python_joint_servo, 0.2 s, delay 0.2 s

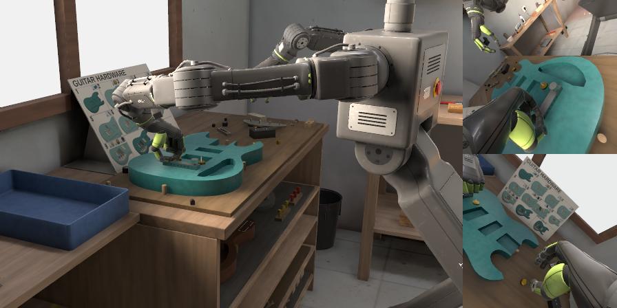R joints 88 56 -80 118 65 -72 49, 482 -175 185, 0 0 -100, 96 28 0, 27, tips 15 26 124, 24 68 125, 6 68 125, -10 40 66, -21 39 60. L joints 84 37 -97 57 130 -79 -94, 533 216 61, -1 -1 -100, 30 95 -1, 0, tips 19 -40 104, 20 -51 105, 7 -45 62, -10 -43 56, -22 -42 51. Torso joints 368. Base. Camera -333 1240 496, 52 -80 -29, -84 -55 1
right.servo_j([1.529, 0.972, -1.402, 2.067, 1.139, -1.255, 0.854])
right.gripper.move(0.027)
right.move_thumb(0.015, 0.026, 0.124)
right.move_index(0.024, 0.068, 0.125)
right.move_middle(0.006, 0.068, 0.125)
right.move_ring(-0.010, 0.040, 0.066)
right.move_little(-0.021, 0.039, 0.060)
left.servo_j([1.463, 0.643, -1.695, 1.001, 2.267, -1.376, -1.649])
left.gripper.move(0.000)
left.move_thumb(0.019, -0.040, 0.104)
left.move_index(0.020, -0.051, 0.105)
left.move_middle(0.007, -0.045, 0.062)
left.move_ring(-0.010, -0.043, 0.056)
left.move_little(-0.022, -0.042, 0.051)
torso.move(0.368)
base.move(0.000, 0.000, 0.000)

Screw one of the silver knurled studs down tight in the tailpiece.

right.servo_j([1.529, 0.972, -1.402, 2.065, 1.139, -1.254, 0.852])
right.move_ring(-0.010, 0.040, 0.065)
left.servo_j([1.467, 0.625, -1.696, 0.979, 2.267, -1.376, -1.646])
left.gripper.move(0.016)
left.move_thumb(0.017, -0.025, 0.107)
left.move_index(0.017, -0.071, 0.108)
left.move_middle(0.007, -0.044, 0.070)
left.move_ring(-0.010, -0.040, 0.065)
left.move_little(-0.021, -0.039, 0.059)
base.move(0.000, 0.000, -0.001)
